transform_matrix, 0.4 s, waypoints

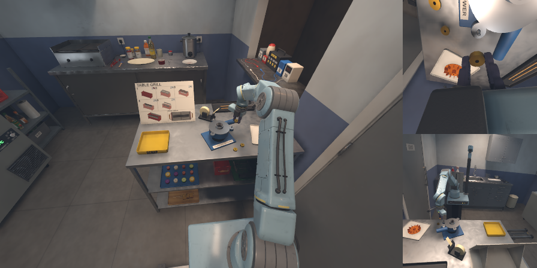R 685 -117 1023, 1 0 -100, 81 58 1, 24. Base. Head -6 44. Camera 21 177 1582, 71 -7 -70, -10 -100 0
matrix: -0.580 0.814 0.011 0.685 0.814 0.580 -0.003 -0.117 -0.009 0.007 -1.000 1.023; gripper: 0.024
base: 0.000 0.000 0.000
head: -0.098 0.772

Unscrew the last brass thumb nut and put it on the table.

matrix: 0.215 0.977 0.009 0.684 0.977 -0.215 -0.002 -0.145 0.000 0.009 -1.000 0.992; gripper: 0.018
